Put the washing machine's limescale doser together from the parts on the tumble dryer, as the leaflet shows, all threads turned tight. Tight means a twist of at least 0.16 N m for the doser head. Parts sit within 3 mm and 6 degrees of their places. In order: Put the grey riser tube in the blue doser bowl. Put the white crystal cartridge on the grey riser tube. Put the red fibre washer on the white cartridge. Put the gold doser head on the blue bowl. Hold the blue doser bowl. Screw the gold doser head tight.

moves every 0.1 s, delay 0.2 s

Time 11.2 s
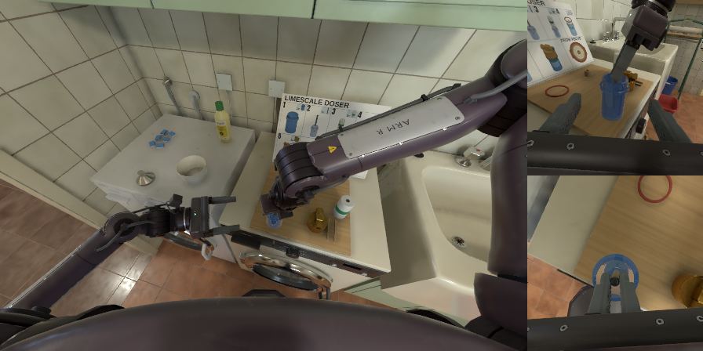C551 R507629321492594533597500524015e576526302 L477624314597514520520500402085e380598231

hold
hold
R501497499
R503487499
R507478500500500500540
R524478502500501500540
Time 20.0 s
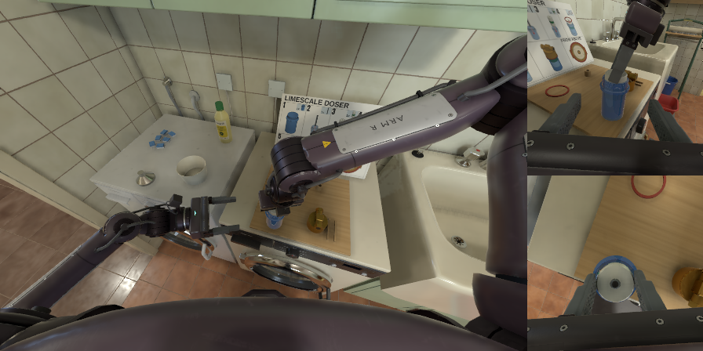C551 R507628321495596529599500516047e574525303 L477624315597514520520500402085e380598231

R501500499500500500513
hold
hold
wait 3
R501494499500499500500
R501484500500498500500
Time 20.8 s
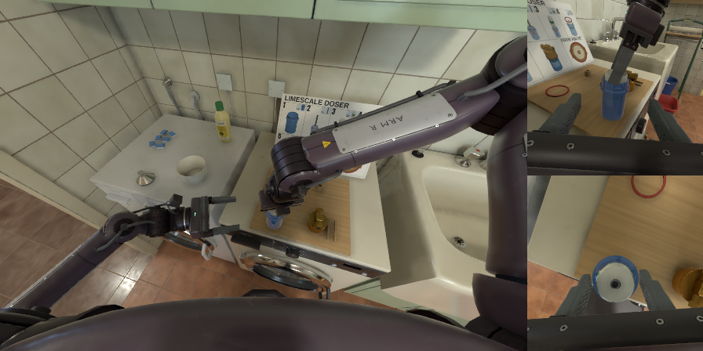C551 R507628321495596529599500516060e574525303 L477624315597514520520500402085e380598231

R503479506499494499523
R505482516497488498500
R507490525496485497500
R509501529496483497500
R509509530496483497500e498504502
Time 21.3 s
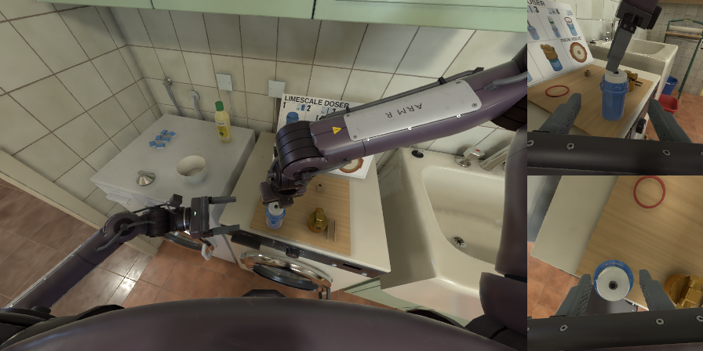C551 R508621328494597524595498532060e579522300 L477624315597514520520500402085e380598232

R509514530496483497500
R508515529496483496500
R509517527496484496500
R509518527496484497500
R509519527496483497500
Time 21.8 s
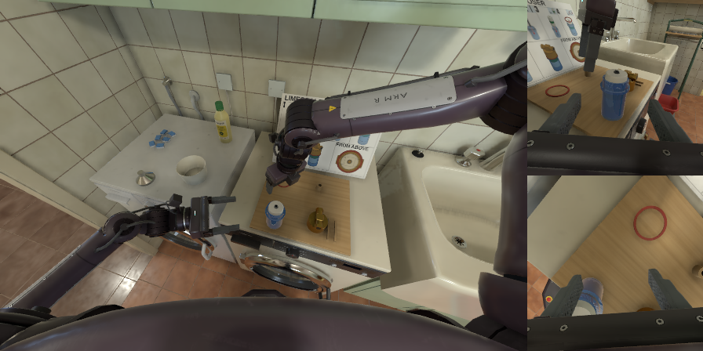C551 R512627343494599515581496558083e575525302 L477624314597514520520500402085e380597231

R508519527497483497500
R508520526497483497500e481520511
R508520525496484497500e481525511
R508522523496484497500e477529511
R507520519497486497500e478530509
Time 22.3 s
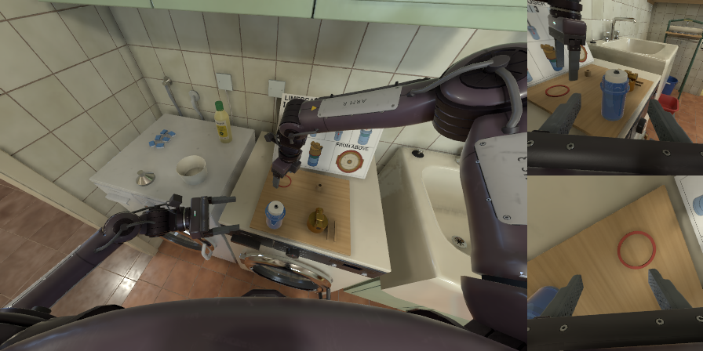C551 R517639360497600504556498583083e565535308 L477624314597514520520500402085e380597231

R505516512498489498500e483525506
R503510506499493499500e490515503
hold
R502500499
hold
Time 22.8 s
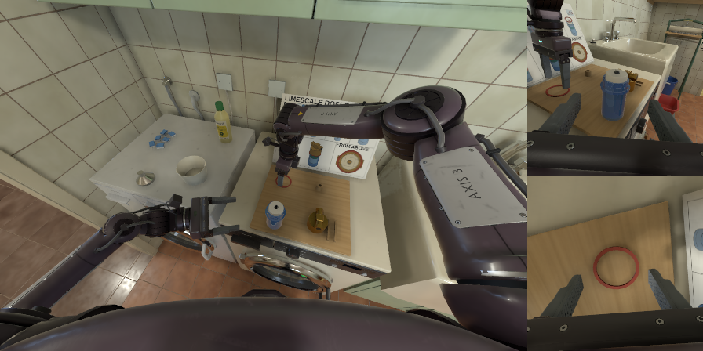C551 R519647366500600500541500591083e559544310 L477624314597514520520500402085e380597231

hold
hold
R501506499
R501513499
R501515499
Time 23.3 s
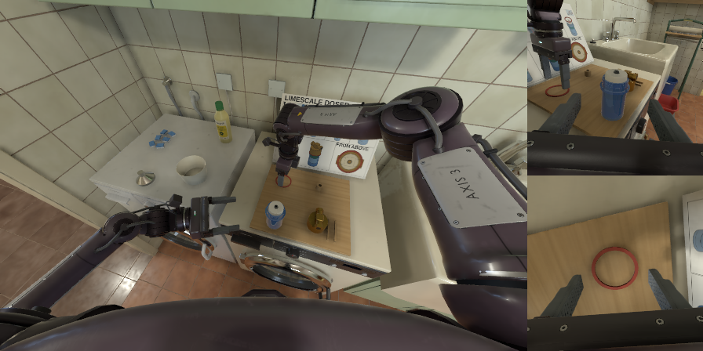C551 R519649366500600500541500591083e558545311 L477624314597514520520500402085e380597231

R501512499
R501509498
R501504498
R500501498
hold
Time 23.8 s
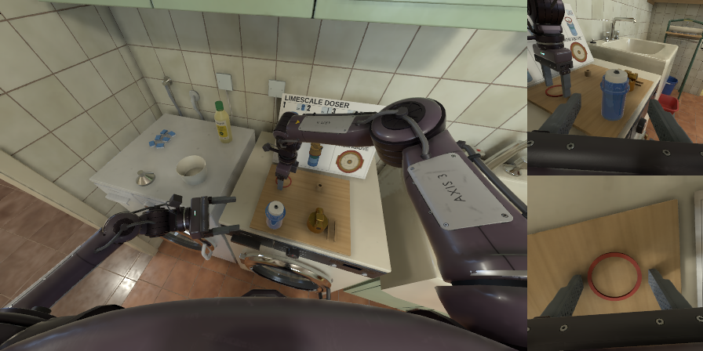C551 R519654366500600500541500591083e557549311 L477624314597514520520500402085e380597231

R501500499500500500479
R501500499
hold
Re499507500
hold
hold
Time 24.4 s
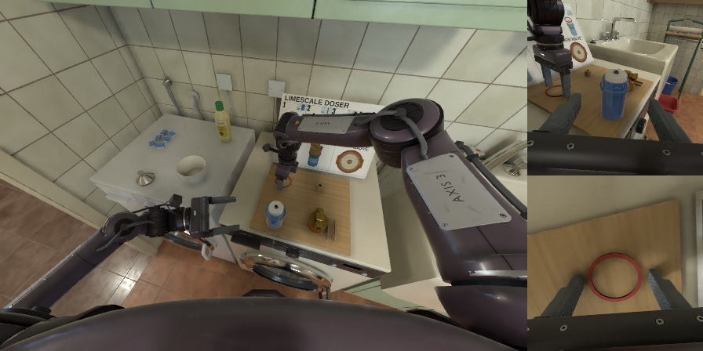C551 R519654367500600500541500591070e557550311 L477624314597514520520500402085e380597231

hold
hold
R501489497500500501495
R500476494
R498465485501500502500
